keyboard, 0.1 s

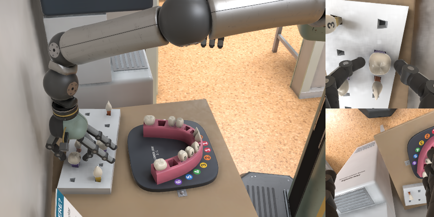R 153 519 1007, 0 100 0, -12 0 -99, 126, tips 0 -75 145, 23 74 147, 0 74 147, -23 74 147. L -221 730 700, -1 100 1, -100 -1 -1, 41, tips 0 30 145, 23 -101 131, 0 -29 147, -23 -102 129. Camera 790, 1 63 78, 100 -2 0

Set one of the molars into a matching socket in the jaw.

L> x7 thumb 0 -3 0 middle 0 3 0
